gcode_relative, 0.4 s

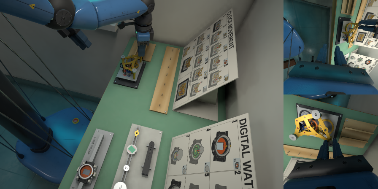R 543 129 957, 0 0 -100, -7 100 0, 17. L 297 137 988, 58 -21 -79, 71 -35 61, 27. Base. Camera 478 -520 1520, 8 58 -81, 100 -6 5

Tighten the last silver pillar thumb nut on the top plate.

T1 G91 G1 X-0.1 Y0.3 Z-0.2 A0.1 B0.2 C-47.2 S0.0
